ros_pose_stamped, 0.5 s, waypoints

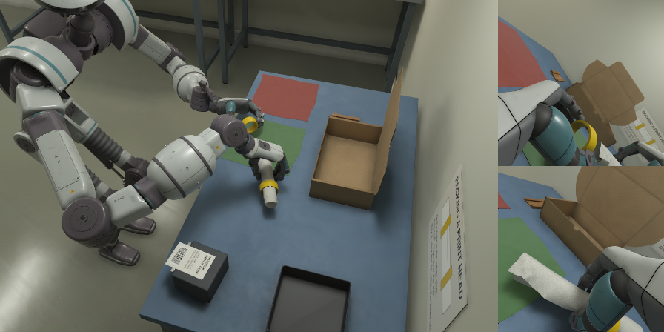R 788 -117 909, 3 0 -100, 93 36 3, 31, tips 21 28 154, 29 80 155, 6 80 155. L 658 95 918, 62 -79 0, -79 -62 1, 50, tips 21 -19 153, 30 -90 154, 6 -90 154. Base. Camera 997 -1006 1939, -20 65 -74, 96 29 0
right_pose: {position: {x: 0.7876, y: -0.1165, z: 0.9090}, orientation: {x: 0.565, y: 0.825, z: 0.009, w: 0.011}}
right_gripper: {position: 0.0312}
right_thumb: {thumb_x: 0.0207, thumb_y: 0.0281, thumb_z: 0.1536}
right_index: {index_x: 0.0293, index_y: 0.0800, index_z: 0.1551}
right_middle: {middle_x: 0.0058, middle_y: 0.0795, middle_z: 0.1552}
left_pose: {position: {x: 0.6578, y: 0.0954, z: 0.9184}, orientation: {x: 0.637, y: -0.306, z: 0.634, w: 0.314}}
left_gripper: {position: 0.0502}
left_thumb: {thumb_x: 0.0214, thumb_y: -0.0194, thumb_z: 0.1534}
left_index: {index_x: 0.0295, index_y: -0.0901, index_z: 0.1544}
left_middle: {middle_x: 0.0057, middle_y: -0.0898, middle_z: 0.1543}
base: {forward: 0.0000, left: 0.0000, turn_left: 0.000}

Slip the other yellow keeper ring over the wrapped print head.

right_pose: {position: {x: 0.7887, y: -0.0852, z: 0.9107}, orientation: {x: 0.478, y: 0.878, z: 0.009, w: 0.010}}
right_gripper: {position: 0.0165}
right_thumb: {thumb_x: 0.0228, thumb_y: 0.0532, thumb_z: 0.1476}
right_index: {index_x: 0.0290, index_y: 0.0639, index_z: 0.1502}
right_middle: {middle_x: 0.0062, middle_y: 0.0707, middle_z: 0.1515}
left_pose: {position: {x: 0.6622, y: 0.0895, z: 0.9155}, orientation: {x: 0.637, y: -0.306, z: 0.634, w: 0.314}}
left_gripper: {position: 0.0357}
left_thumb: {thumb_x: 0.0225, thumb_y: -0.0328, thumb_z: 0.1523}
left_index: {index_x: 0.0299, index_y: -0.0824, index_z: 0.1537}
left_middle: {middle_x: 0.0055, middle_y: -0.0851, middle_z: 0.1536}
